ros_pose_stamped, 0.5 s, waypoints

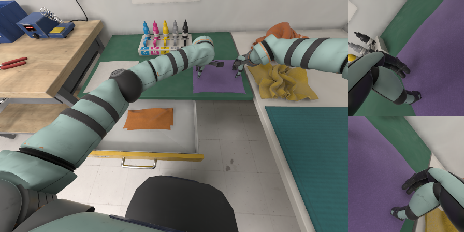R 734 -198 824, 3 1 -100, 99 12 3, 40, tips 13 13 104, 18 66 105, 3 66 105. L 710 -13 824, 2 0 -100, -100 -7 -3, 40, tips 12 -13 104, 18 -66 105, 3 -66 105. Base. Head 10 46. Camera 200 13 1244, 48 12 -87, 17 -98 -4
right_pose: {position: {x: 0.7336, y: -0.1979, z: 0.8242}, orientation: {x: 0.663, y: 0.748, z: 0.011, w: 0.008}}
right_gripper: {position: 0.0399}
right_thumb: {thumb_x: 0.0126, thumb_y: 0.0133, thumb_z: 0.1044}
right_index: {index_x: 0.0178, index_y: 0.0658, index_z: 0.1052}
right_middle: {middle_x: 0.0032, middle_y: 0.0657, middle_z: 0.1053}
left_pose: {position: {x: 0.7095, y: -0.0126, z: 0.8238}, orientation: {x: -0.732, y: 0.681, z: -0.008, w: 0.010}}
left_gripper: {position: 0.0401}
left_thumb: {thumb_x: 0.0125, thumb_y: -0.0132, thumb_z: 0.1043}
left_index: {index_x: 0.0178, index_y: -0.0659, index_z: 0.1053}
left_middle: {middle_x: 0.0033, middle_y: -0.0658, middle_z: 0.1050}
base: {forward: 0.0000, left: 0.0000, turn_left: 0.000}
head: {pan: 0.175, tilt: 0.802}

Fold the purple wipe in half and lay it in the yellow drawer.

right_pose: {position: {x: 0.7331, y: -0.1977, z: 0.8076}, orientation: {x: 0.663, y: 0.748, z: 0.011, w: 0.008}}
right_gripper: {position: 0.0401}
right_thumb: {thumb_x: 0.0129, thumb_y: 0.0134, thumb_z: 0.1042}
right_index: {index_x: 0.0178, index_y: 0.0660, index_z: 0.1052}
right_middle: {middle_x: 0.0032, middle_y: 0.0656, middle_z: 0.1054}
left_pose: {position: {x: 0.7114, y: -0.0121, z: 0.8066}, orientation: {x: -0.732, y: 0.681, z: -0.008, w: 0.010}}
left_thumb: {thumb_x: 0.0126, thumb_y: -0.0134, thumb_z: 0.1043}
base: {forward: -0.0001, left: 0.0001, turn_left: 0.000}
